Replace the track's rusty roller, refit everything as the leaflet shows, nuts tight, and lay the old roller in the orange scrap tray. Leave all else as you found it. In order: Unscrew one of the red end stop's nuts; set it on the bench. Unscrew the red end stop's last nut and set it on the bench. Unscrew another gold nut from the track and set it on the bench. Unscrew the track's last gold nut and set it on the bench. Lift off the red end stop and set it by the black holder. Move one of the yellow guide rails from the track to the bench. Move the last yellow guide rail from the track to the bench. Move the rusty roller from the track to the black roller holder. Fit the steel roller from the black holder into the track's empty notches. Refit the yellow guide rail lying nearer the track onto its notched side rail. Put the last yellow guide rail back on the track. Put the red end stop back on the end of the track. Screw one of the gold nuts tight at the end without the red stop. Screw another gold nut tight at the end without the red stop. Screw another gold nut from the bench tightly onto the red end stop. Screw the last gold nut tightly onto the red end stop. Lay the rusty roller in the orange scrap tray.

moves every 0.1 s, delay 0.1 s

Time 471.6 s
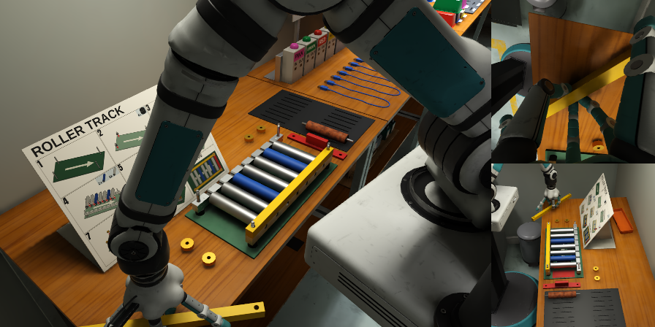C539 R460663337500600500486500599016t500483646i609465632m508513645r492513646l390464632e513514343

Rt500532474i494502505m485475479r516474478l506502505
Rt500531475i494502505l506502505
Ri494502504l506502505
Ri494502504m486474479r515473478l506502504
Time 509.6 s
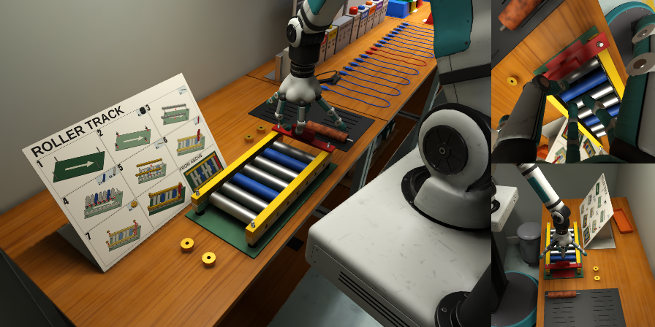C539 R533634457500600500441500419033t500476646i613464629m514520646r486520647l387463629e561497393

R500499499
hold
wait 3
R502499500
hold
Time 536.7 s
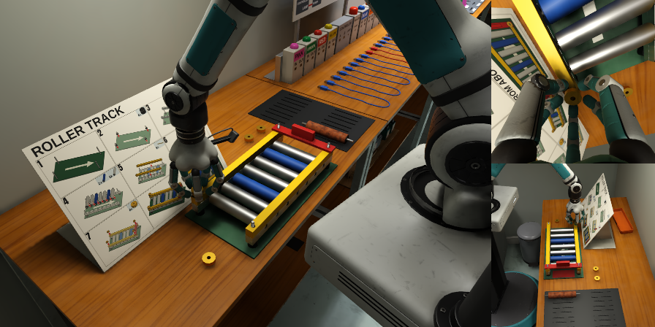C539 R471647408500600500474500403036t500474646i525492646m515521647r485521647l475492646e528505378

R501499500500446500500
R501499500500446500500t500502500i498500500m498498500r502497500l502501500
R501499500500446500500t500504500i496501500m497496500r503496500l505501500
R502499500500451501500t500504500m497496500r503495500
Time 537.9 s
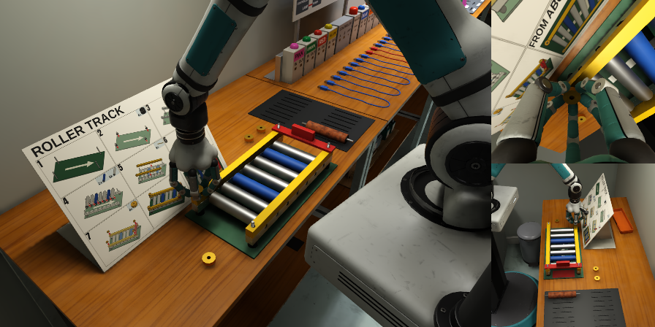C539 R471647408500600500545500411023t500479646i519494646m511514647r489516647l479494646e528505378

R502499501500554500500t500510495i488504493m490489492r509486492l514503493
R502498501500554500500t500511495i487504493m489488491r510485491l516503492
R502498501500554500500r511484490
R502499501500554500500i487504493l516502492
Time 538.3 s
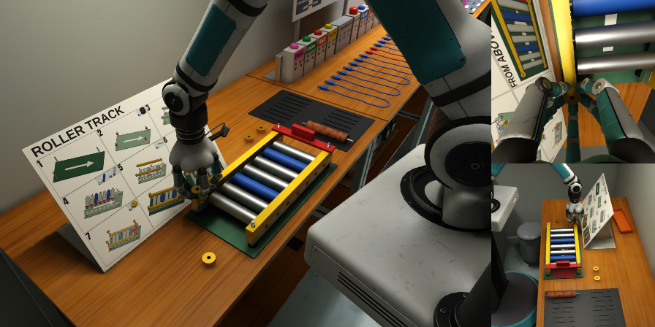C539 R471647408500600500468500405023t500480646i518494646m511514646r489516647l480495646e528505378

R502499501500554500500m490489492
R502498501500554499500
R503498501500554499500
R503499501500554500500
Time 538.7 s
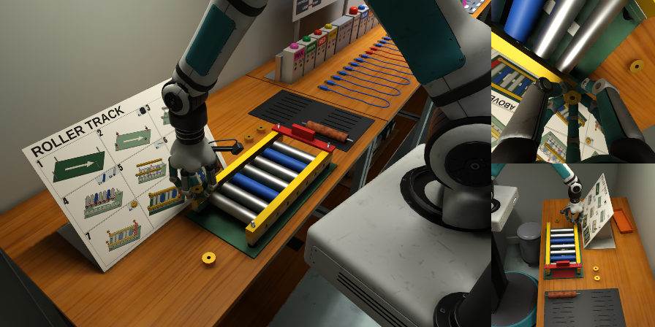C539 R470647408500600500406500467023t500480646i519495646m511514647r489516647l480495646e528505378

R503499501500554500500
R504498500500554499500
R504499500500554499500
R504499500500554500500i486504493m488490492l516500493
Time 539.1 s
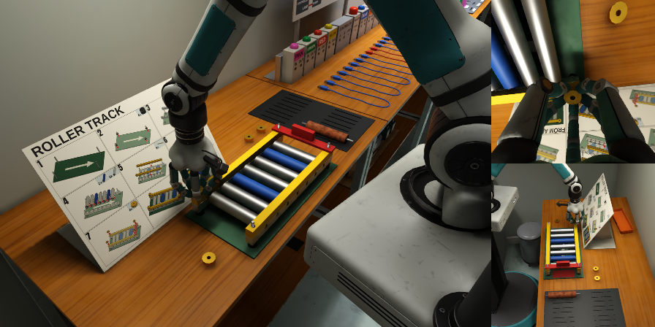C539 R470647408500600500406500535023t500480646i519495646m512514647r490516647l480495646e528505378

R504499500500554500500
R504499500500554499500
R504499500500554499500
R504499499500554500500
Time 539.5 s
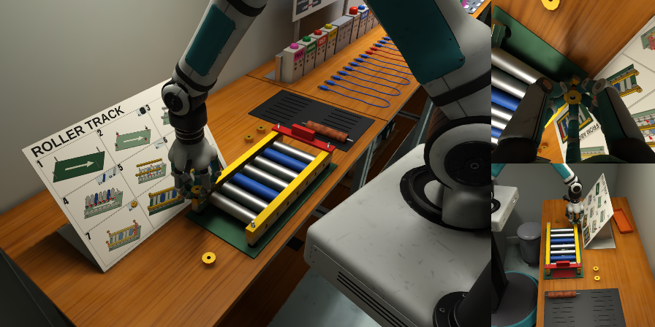C539 R470647408500600500460500592023t500480646i519495646m512514647r490516647l481494647e528505378

R504499499500554500500i486505492m487489491l515501492
R504499499500555500500
R503499499500555500500
R503499499500554500500
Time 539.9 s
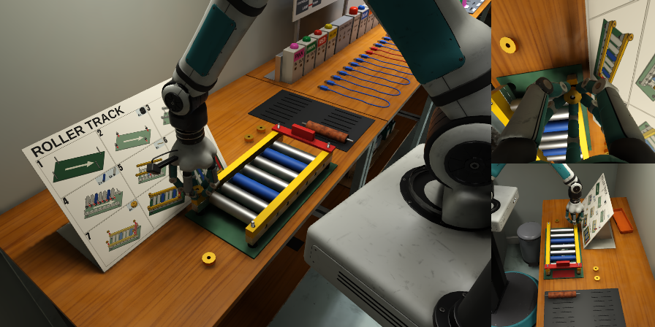C539 R471647408500600500539500592023t500480647i519495646m512514647r490516647l481494646e528505378

R503499499499554500500
R503499499500554500500
R503499499500554500500t501510495i488504493m489490492r509486491l514501493
R502499499500554500500t500505498i494502497m495496497r504494496l506501497
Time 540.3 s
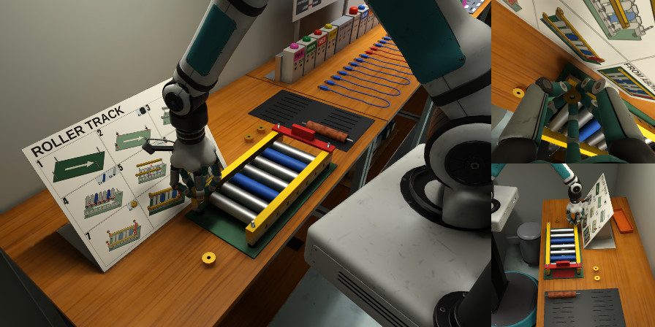C539 R471647408500600500593500537022t500479647i519495646m511514646r489515647l480494647e528505378

R502499499500554500500t500501500i500501500m500501500r500501500l500501500
R502499499500542500500t500499500i501500500m501501500l499500500
R502499499500521500500i501500500
Ri501500500m500501500r499500500
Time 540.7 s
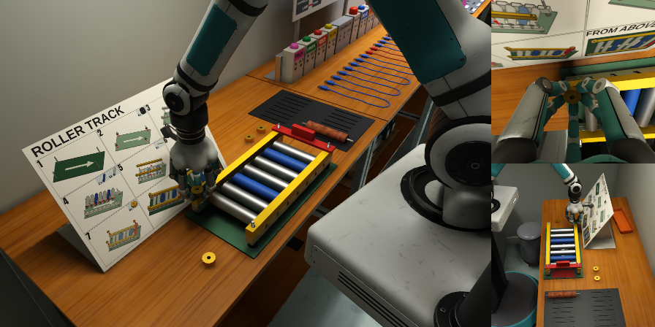C539 R471647408500600500598500479026t500477647i521494647m513515647r489517647l478494647e528505378

Rt500499500i502500500m501502500r499501500l499499500
Rt500496499i505499499m503505499r496504499l496498499
Rt500495499i504498500m503505500r496505500l496497500
R501499500500490500500t500497499i502498500r497504500l497498500
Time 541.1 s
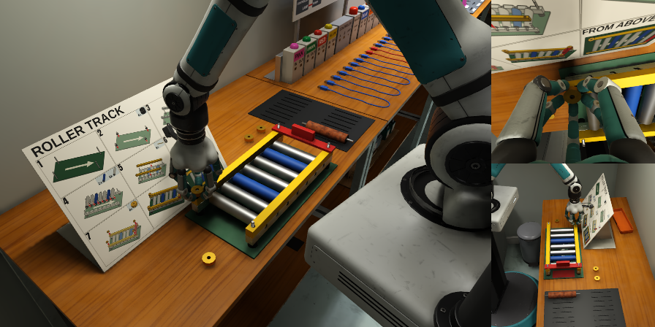C539 R471647408500600500598500479033t500474647i524493646m515518646r486519646l476493646e528505378

R501499500500469500500t500499500l499499500
R501499500500452500500t500501500m500501500
R501499500500447500500
R501499500500446500500
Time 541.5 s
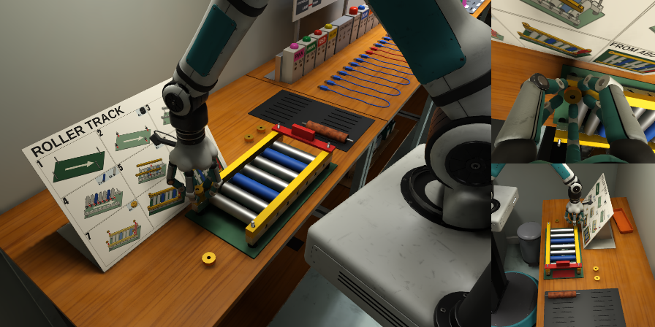C539 R471647408500600500593500538037t500473646i524492646m516520647r485522647l475492646e528505378

R502499500500446500500
R502499500500446500500
R501499500499446500500
R501499500499446500500
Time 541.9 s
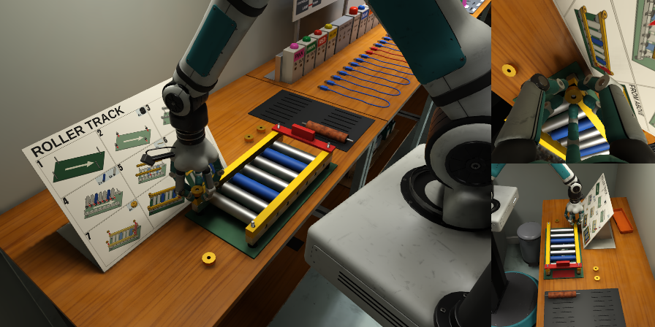C539 R471647408500600500537500593037t500474646i524492646m515521647r485522647l475492646e528505378

R501499500500446501500
R502499500500446501500
R502498500500446500500
R501499500500446500500
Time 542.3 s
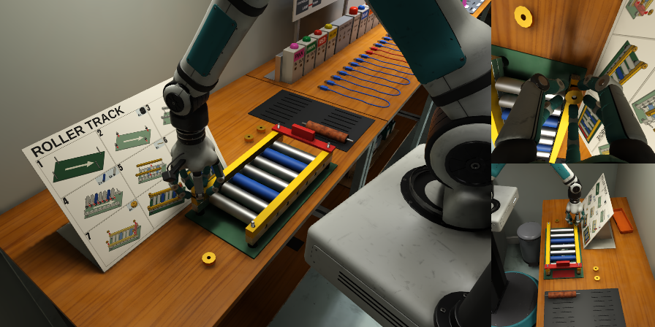C539 R471647408500600500459500591037t500474646i524492646m515521647r485522647l475492646e528505378

R501499500500446500500
R501499500500446500500
R501499500500446500500
R501499500500446500500
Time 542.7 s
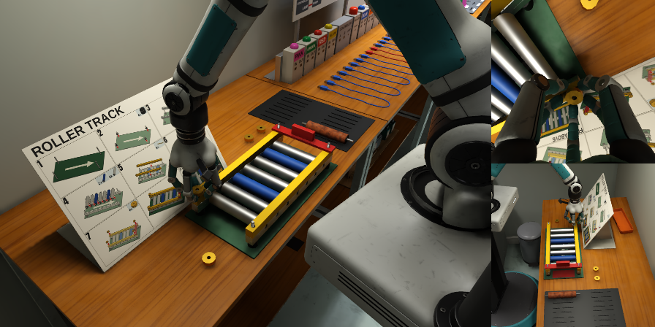C539 R471647408500600500403500525037t500474646i524492646m515521647r485522647l475492646e528505378

R502499499500446500500
R502499499500446500500
R501499500500446500500
R501499500500446500500
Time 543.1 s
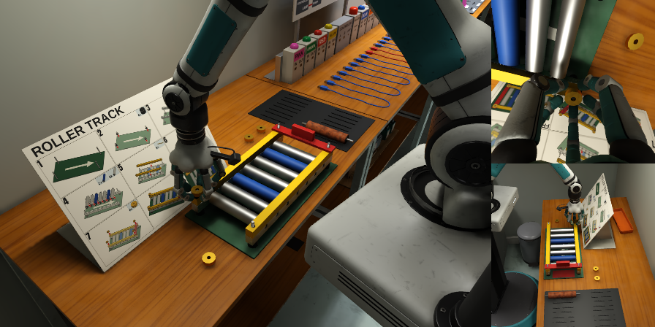C539 R471647408500600500410500456037t500474646i524492646m515521647r485522647l475492646e528505378

R501499500500446500500
R502499500500446500500
R502499500500446500500
R502499500500446500500
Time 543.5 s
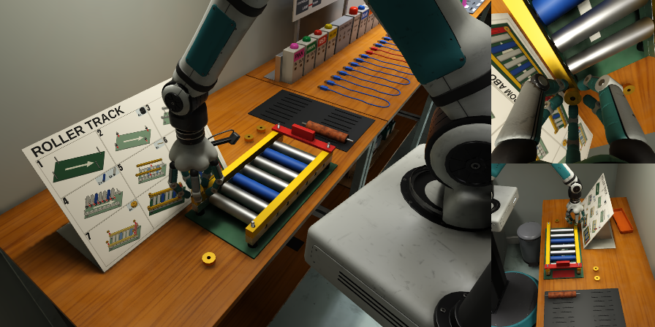C539 R471647408500600500469500405037t500474646i524492646m515521647r485522647l475492646e528505378

R501499500500446501500
R501499500500446501500t500501500i499500500m499499500r501498499l501500500
R502499500500446500500t500504500i496502500m497496500r503495499l504501500
R501499500500448500500t500504500r503495500
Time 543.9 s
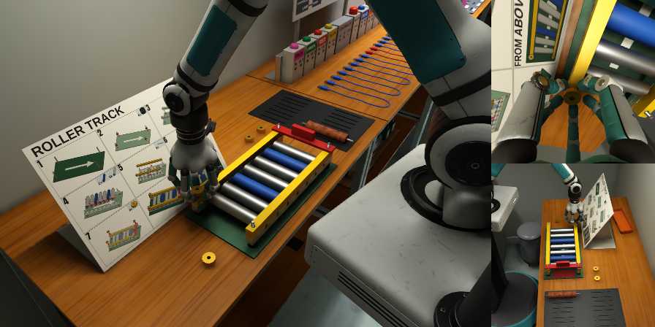C539 R471647408500600500546500411034t500475646i524492646m515520647r486520646l476492646e528505378

R501499499500464500500t500504500i496502500m497496500l504502500
R502499499500485500500t500504500i496501500m497496500r503496500l505502500
R502499500t500504500i496501500m497496500r500501500l505502500
Rt500499500i500499500m497496500l500500499
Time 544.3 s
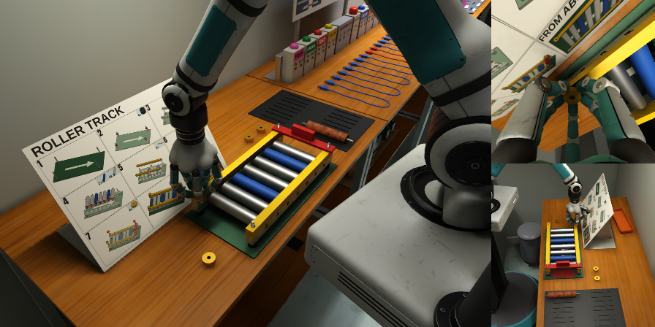C539 R471647408500600500572500431026t500478647i520494647m511515647r487518647l479493648e528505378

R502499500500502500500t500502499i497501499m498498499r503497498l503501498
R502499500500518500500t500506497i492502496m495493495r506491496l509503495
R501499500500539500500t500510496i488504494m493491494r508488494l514504494
R501499500500551500500
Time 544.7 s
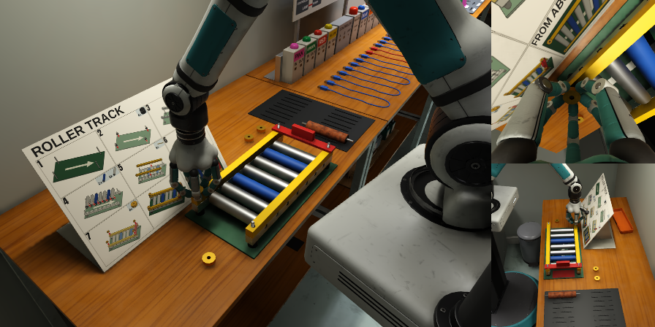C539 R471647408500600500550500414024t500479647i519494646m511514647r488517647l479494647e528505378

R501499500500554500500t500509495i489504494m492491493r507488493l515503493
R501499500500554500500t500511495i486504493m491489492r508486492l517503492
R502499501500554500500i486504492m490488491r509485491l517503491
R502499501501554500500
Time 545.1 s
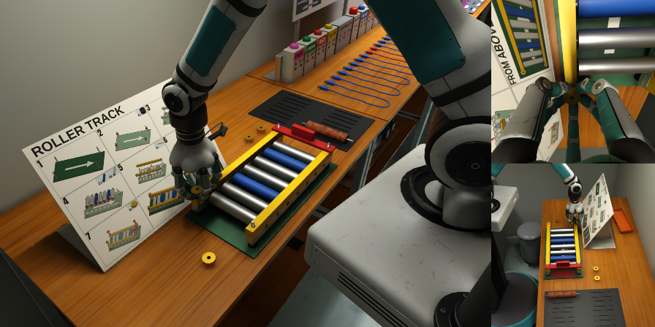C539 R471647408500600500464500407023t500480646i518495646m511514646r489517647l480495647e528505378

R502499501501554500500
R502499501500554500500
R503499501500555500500
R503499501500555500500
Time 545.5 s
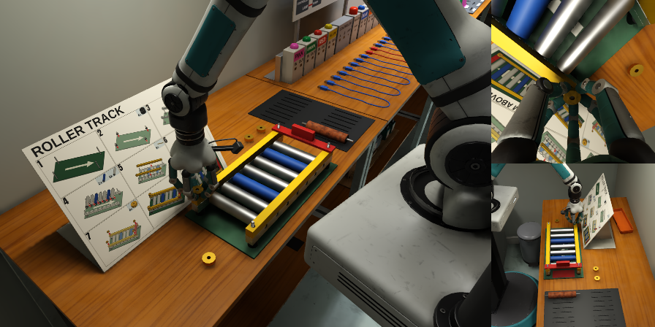C539 R471647408500600500412500452023t500480646i519495646m511514646r489517647l480495646e528505378

R503499501500554500500r508484491l517501491
R503499501500554500500
R504499501500554500500
R504499501500554500500
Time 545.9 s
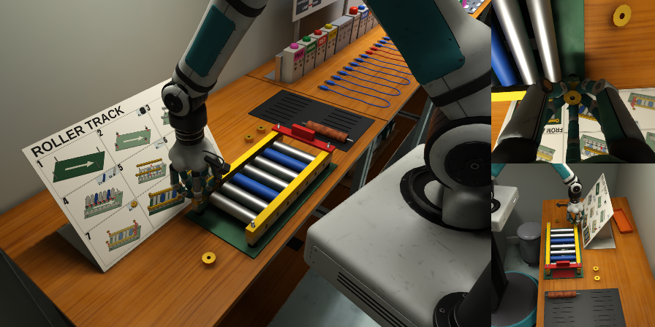C539 R470647408500600500405500530023t500480646i519495646m511514647r489517647l480495646e528505378

R504499500500554500500
R504499500500554500500
R504499500499554500500t500510494m488489491r507484491l516501492
R504499500499554499500
